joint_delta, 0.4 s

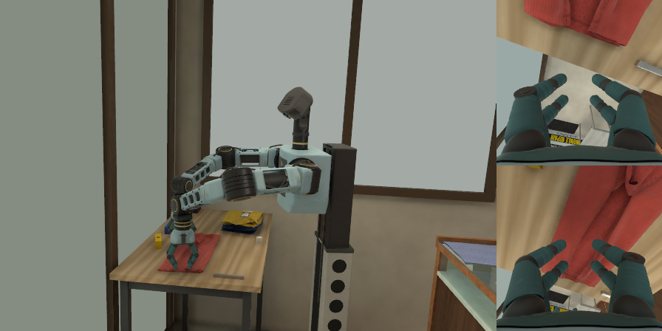R joints 90 14 -107 74 95 -73 -140, 519 -40 891, 0 0 -100, -95 -32 0, 35, tips 19 -26 131, 19 26 131, -19 25 131, -19 -25 131. L joints 95 39 -116 94 -87 67 -116, 489 180 872, -1 0 -100, -98 -18 1, 34, tips 18 25 131, 19 -25 131, -19 -25 131, -19 25 131. Torso joints 719. Base. Camera 344 1494 1450, -6 -99 -16, -100 5 4

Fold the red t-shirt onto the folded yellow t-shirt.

R513522497596483503745501t500500500i500500500m500501500r500499500 L499472513464514509599502t500501500i500499500m500499500r500501500 B500500500
